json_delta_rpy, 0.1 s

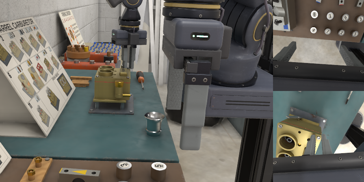R 324 -91 902, 1 0 -100, -92 -40 0, 14. L 260 587 988, 0 0 -100, 0 -100 0, 110. Base. Camera 331 936 1128, -4 -95 -30, -100 3 5

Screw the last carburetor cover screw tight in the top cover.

{"right": {"position": {"x": -0.6, "y": -0.4, "z": 0.1}, "rotation": {"roll": 0.2, "pitch": 0.4, "yaw": 11.7}}}
